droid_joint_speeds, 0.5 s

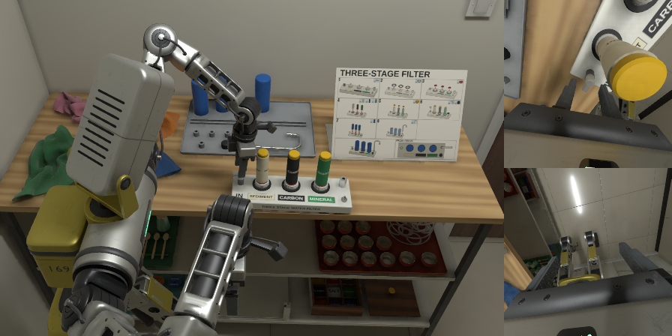R joints 132 44 -94 117 -52 98 -105, 309 -144 1112, 0 0 -100, 0 -100 0, 110. L joints -7 131 -8 123 -56 61 34, 305 361 948, -10 -3 -99, 23 -97 0, 42. Torso joints 365. Base. Camera 343 -675 1938, 0 72 -69, 100 1 1

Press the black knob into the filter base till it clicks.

[0.00, 0.00, 0.00, 0.00, 0.00, 0.00, 0.00, 0.00, 0.55, 0.00, -0.70, -0.18, 0.04, 0.06, 0.00, 0.62, 0.000, 0.000, 0.000, 0.000]
